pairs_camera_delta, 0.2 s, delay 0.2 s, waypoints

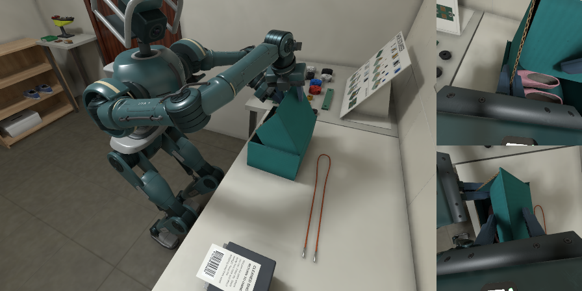R 241 -160 763, 40 51 76, 85 9 -51, 50. L 256 -152 859, 78 63 0, -47 58 -66, 2. Base. Camera 582, -4 -76 -64

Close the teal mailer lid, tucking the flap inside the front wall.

R: position x=+0 y=+1 z=+3 rotation rx=+0.4 ry=-0.7 rz=+0.6 grip=-1 | L: position x=+1 y=-1 z=-1 rotation rx=-0.3 ry=+0.3 rz=-0.7 grip=+22 | base forward=+0 left=+0 turn_left=+0.0
